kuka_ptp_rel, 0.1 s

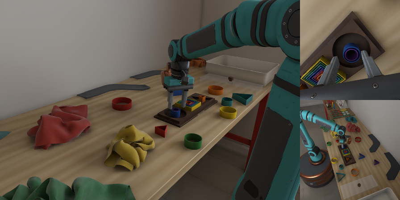R joints 53 -10 121 0 69 -3, 347 -370 56, 1 0 -100, 76 65 1, 49. Camera 161 527 462, 29 -87 -39, -94 -33 3

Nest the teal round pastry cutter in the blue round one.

PTP_REL {A1 2.42, A2 0.42, A3 -0.79, A4 0.00, A5 0.41, A6 -1.76}
